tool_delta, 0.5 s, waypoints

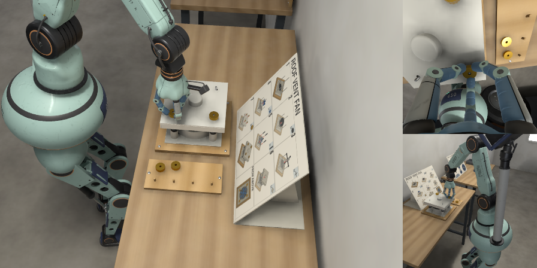R -68 940 871, 0 100 1, -70 1 -71, 19, tips 0 -17 145, 15 3 145, -16 12 147. Base. Camera 1071, 1 77 64, 100 -1 0

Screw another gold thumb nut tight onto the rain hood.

R499500500500500501510t500493501i507505500m495504500
